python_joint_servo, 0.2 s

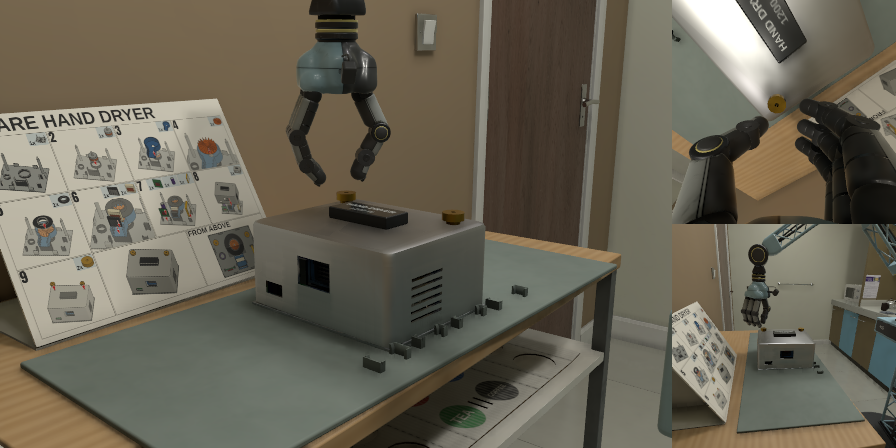R joints 13 35 13 91 -9 54 -53, 781 -50 178, 2 0 -100, 56 83 1, 38, tips 0 -33 176, 30 28 178, 0 28 178, -30 28 178. Torso joints 521. Camera 12 625 339, 73 -64 -24, -66 -75 -1
arm.servo_j([0.226, 0.610, 0.224, 1.594, -0.163, 0.935, -0.920])
arm.gripper.move(0.038)
arm.move_thumb(0.000, -0.033, 0.176)
arm.move_index(0.030, 0.028, 0.178)
arm.move_middle(0.000, 0.028, 0.178)
arm.move_ring(-0.030, 0.028, 0.178)
torso.move(0.521)

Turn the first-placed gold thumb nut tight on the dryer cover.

arm.servo_j([0.273, 0.608, 0.287, 1.607, -0.202, 0.948, -1.144])
arm.gripper.move(0.037)
arm.move_thumb(0.000, -0.031, 0.176)
arm.move_index(0.030, 0.029, 0.178)
arm.move_ring(-0.030, 0.029, 0.178)
